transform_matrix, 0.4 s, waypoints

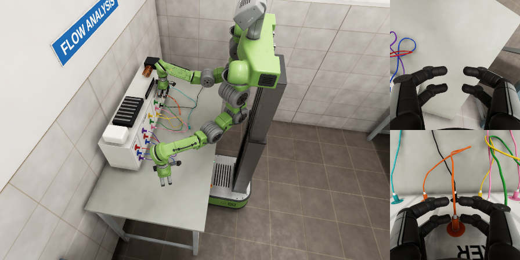R 562 -149 174, 5 0 -100, 0 100 0, 14, tips 18 -17 130, 18 13 129, -18 16 130, -18 -16 130. L 375 497 193, 0 -1 -100, -40 92 -1, 26, tips 18 21 131, 18 -21 130, -18 -21 131, -18 21 131. Base. Camera 125 1012 1284, 11 -62 -78, -98 -18 0
right matrix: -0.999 -0.001 0.048 0.562 -0.001 1.000 0.000 -0.149 -0.048 0.000 -0.999 0.174; gripper: 0.014; thumb: 0.018 -0.017 0.130; index: 0.018 0.013 0.129; middle: -0.018 0.016 0.130; ring: -0.018 -0.016 0.130
left matrix: -0.918 -0.397 0.000 0.375 -0.397 0.918 -0.006 0.497 0.002 -0.006 -1.000 0.193; gripper: 0.026; thumb: 0.018 0.021 0.131; index: 0.018 -0.021 0.130; middle: -0.018 -0.021 0.131; ring: -0.018 0.021 0.131
base: 0.000 0.000 0.000

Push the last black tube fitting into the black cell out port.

right matrix: -0.993 0.117 0.025 0.498 0.117 0.993 -0.001 -0.169 -0.025 0.002 -1.000 0.189; gripper: 0.027; thumb: 0.018 -0.021 0.131; index: 0.018 0.022 0.130; middle: -0.018 0.021 0.131; ring: -0.018 -0.021 0.130
left matrix: -0.918 -0.397 0.001 0.374 -0.397 0.918 -0.006 0.497 0.002 -0.005 -1.000 0.193
